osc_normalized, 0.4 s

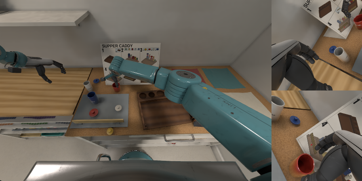R 579 143 900, -1 0 -100, 90 43 0, 72, tips 15 3 124, 21 90 125, 4 90 126. L 523 451 1002, 0 0 -100, -91 42 0, 70, tips 15 -4 125, 21 -90 126, 4 -89 125. Base. Head 0 52. Camera 143 0 1356, 62 0 -79, 0 -100 0

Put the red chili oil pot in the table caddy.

[0.011, 0.043, -0.063, 0.000, 0.000, 0.000, -0.50, 0.000, 0.000, 0.000, 0.000, 0.000, 0.000, 0.000, 0.000, 0.000, 0.000, 0.000, 0.000, 0.000, 0.000, 0.000, -0.47, 0.000, 0.000, 0.000, 0.000, 0.000, 0.000, 0.000, 0.000, 0.000, 0.000, 0.000, 0.000, 0.000, 0.000]
